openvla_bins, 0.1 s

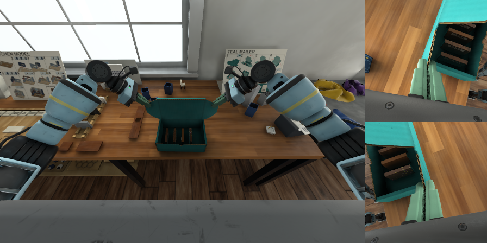R 145 -78 549, -62 43 65, 13 -77 62, 2. L -157 -79 552, 62 42 66, 14 77 -62, 2. Base. Head 0 50. Camera 1360, 0 -64 -77

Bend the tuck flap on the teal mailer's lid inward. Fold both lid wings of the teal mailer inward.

127 132 125 130 141 145 1 130 132 125 130 114 111 0 128 128 128 128 128
